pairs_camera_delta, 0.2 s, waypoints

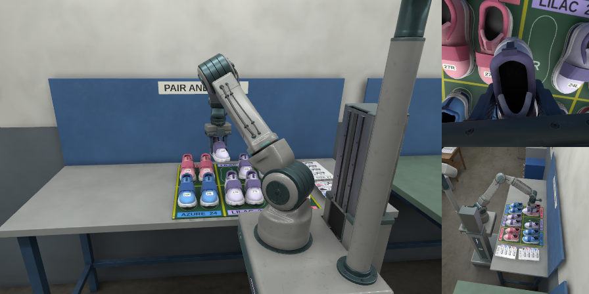R -14 12 1259, -1 94 34, 94 -10 32, 50. Base. Camera 585, 1 -94 -34

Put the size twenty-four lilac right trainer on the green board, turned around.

position x=+34 y=+2 z=+41 rotation rx=-0.1 ry=+13.2 rz=+4.8 grip=-12 | base forward=+0 left=+0 turn_left=+0.0
